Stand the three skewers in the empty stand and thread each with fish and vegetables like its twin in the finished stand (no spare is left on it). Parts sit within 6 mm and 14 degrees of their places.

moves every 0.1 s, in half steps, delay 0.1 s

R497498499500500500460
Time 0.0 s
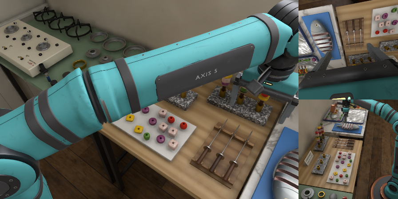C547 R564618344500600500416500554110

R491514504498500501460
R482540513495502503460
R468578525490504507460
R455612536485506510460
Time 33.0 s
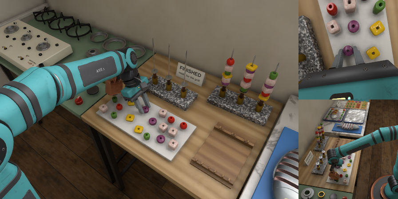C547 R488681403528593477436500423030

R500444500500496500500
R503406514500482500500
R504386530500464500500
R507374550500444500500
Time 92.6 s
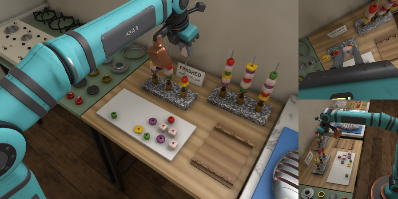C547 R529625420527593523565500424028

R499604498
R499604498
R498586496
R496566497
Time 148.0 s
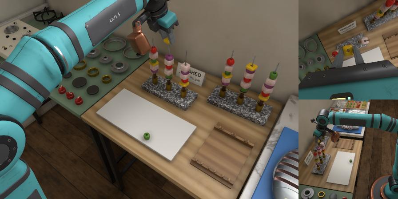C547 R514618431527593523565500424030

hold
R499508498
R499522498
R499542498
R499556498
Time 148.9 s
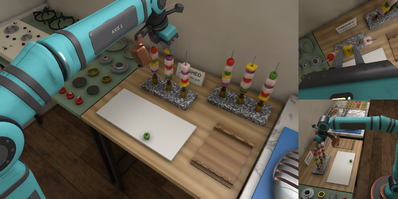C547 R514630431527593523565500424030

R497506499
hold
hold
hold
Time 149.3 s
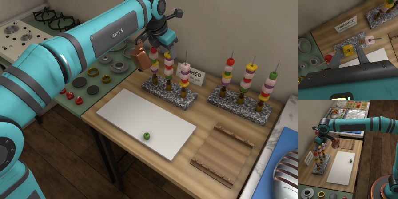C547 R514633431527593523565500424046

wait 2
R479492481
R458488461
R434494426500502500500
R426512401500504500500
R437540382500508500500
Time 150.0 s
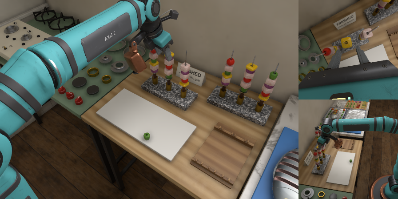C547 R508632425527593523564500424046

R453564374500510500486
R465580372498512501500
R469586370498512501500
R469584370498512501500
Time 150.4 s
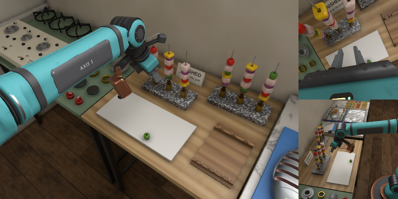C547 R498642403529593522560500420032

R470584372498512501500
R470584377498512501500
R473586388498512501500
R480580420
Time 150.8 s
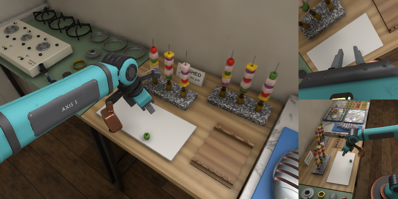C547 R493658381530593520554500416032

R488566454
R496542482500502500500
hold
hold
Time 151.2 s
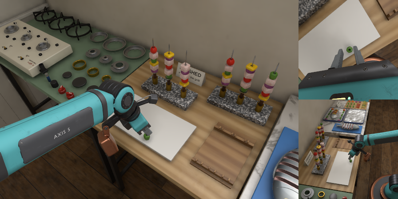C547 R491671370531593518551500414032

hold
R499518498
R497538499500500500497
R497552499
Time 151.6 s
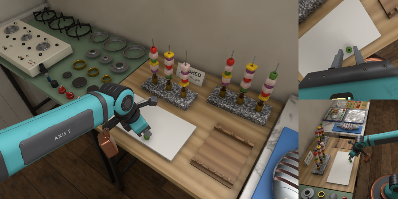C547 R491673370531593518551500414032

R499548498500500500497
R498530496
R498514496500500500497
hold
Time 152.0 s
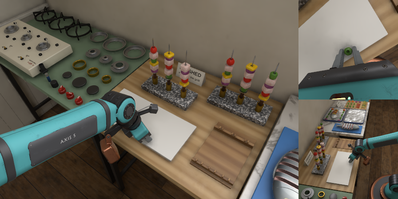C547 R490681370531593518551500414024

R500498500500500500497
hold
hold
hold
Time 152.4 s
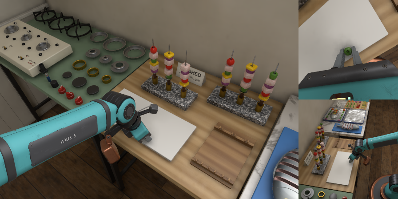C547 R491681370531593518551500414022

R499470498
R502440504
R513402521500496500500
R528380542500494500500
R543370564500492500500
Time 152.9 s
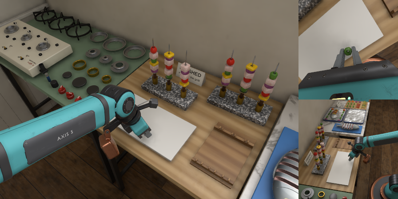C547 R491673371531593518551500414022

R549372576500490500500
R555374582500490500500
R555374584500488500500
R556374586502488499500
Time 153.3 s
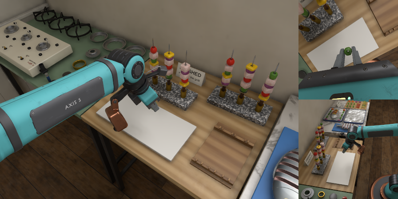C547 R499650384529594520556500417022

R556376586502488499500
R559378587501490497500
R564386589501490497500
R579416595502492499500
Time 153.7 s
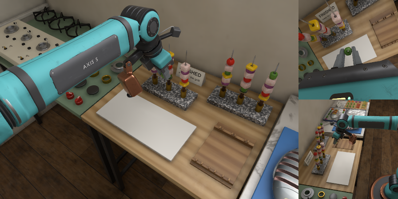C547 R510627399528594522562500421022

R590452596502494499500
R584486583
R566502561
R537506533
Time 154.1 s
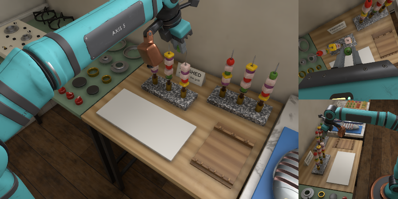C547 R524617416527594523565500424022

hold
hold
hold
hold
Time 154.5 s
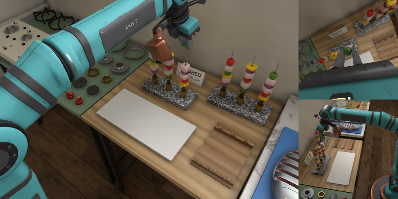C547 R529618420527593523565500424022

R499510498
R499526498
R499550498
R497568499
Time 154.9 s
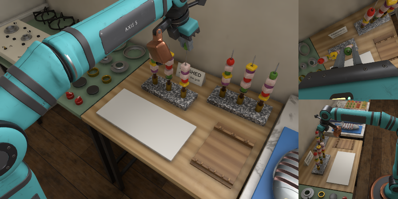C547 R529620420527593523565500424022

R497574499
R496568497
R498546496
R499524498500500500516
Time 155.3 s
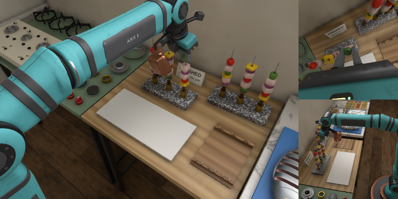C547 R529632420527593523565500424022

R499506498
hold
hold
R497498499
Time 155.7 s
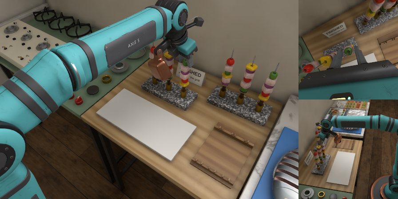C547 R529636420527593523565500424038

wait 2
R484484486
R467470470
R440448447
R422440434500500500540
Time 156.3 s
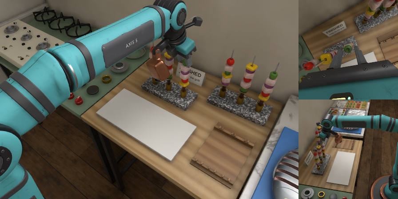C547 R527634418527593523565500424038

R408438423500500500540
R407448421500500500540
R421462432498500501540
R442476451498500501529
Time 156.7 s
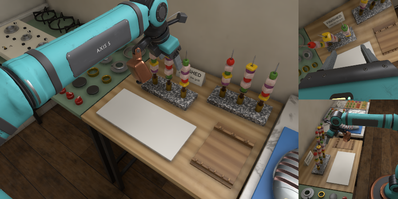C547 R512624405528593524565500424081

R467488474
hold
hold
R499498498
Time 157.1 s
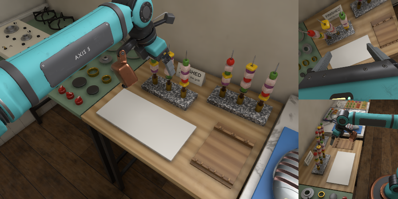C547 R504621399528593523565500424110

hold
hold
hold
hold
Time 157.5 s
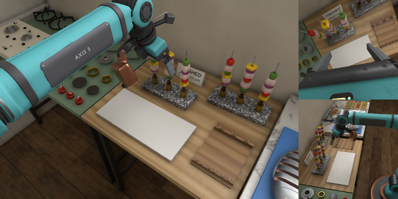C547 R504621399527593523565500424110

hold
hold
hold
hold
